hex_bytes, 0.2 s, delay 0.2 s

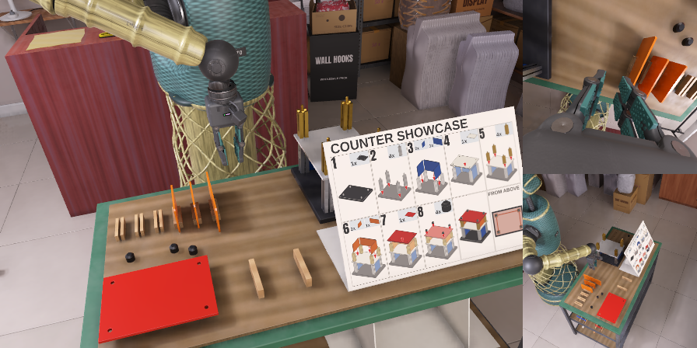R -115 547 909, 0 100 2, -97 0 -24, 26. Camera 1491, -4 56 83, 100 8 0

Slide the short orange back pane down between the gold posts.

83E8E3912800800800C5A
